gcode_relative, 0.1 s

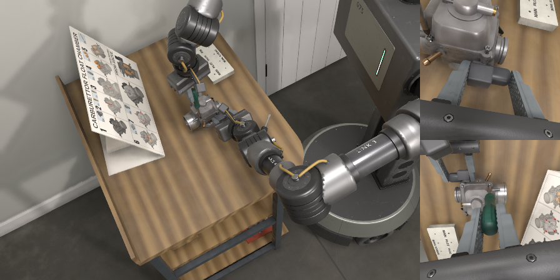R 595 -87 990, 0 0 -100, 91 42 0, 18. L 523 -86 834, 20 -79 -58, -97 -24 0, 50. Base. Camera 623 654 1989, -3 -50 -86, -96 26 -12

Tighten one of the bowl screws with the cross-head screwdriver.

T1 G91 G1 X-0.4 Y0.0 Z-1.7 A0.0 B0.0 C0.0 S1.5
T2 G91 G1 X0.0 Y0.0 Z0.0 A0.0 B0.0 C0.0 S40.9
